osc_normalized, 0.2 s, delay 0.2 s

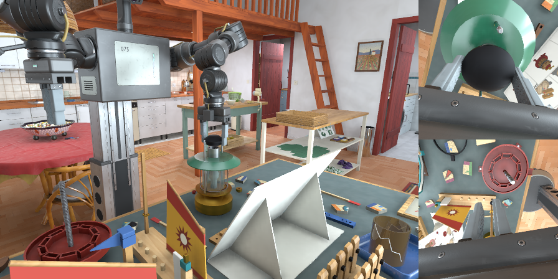R 479 -448 401, 0 0 -100, -99 -10 0, 15. L 512 46 262, 0 0 -100, 99 11 0, 75. Base. Camera 1078 -662 490, -62 75 -24, 77 64 0

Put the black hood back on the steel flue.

[0.000, 0.000, 0.000, 0.000, 0.000, 0.000, 0.72, -0.001, 0.001, -0.049, 0.000, 0.000, 0.000, -0.19, 0.000, 0.000, 0.000]
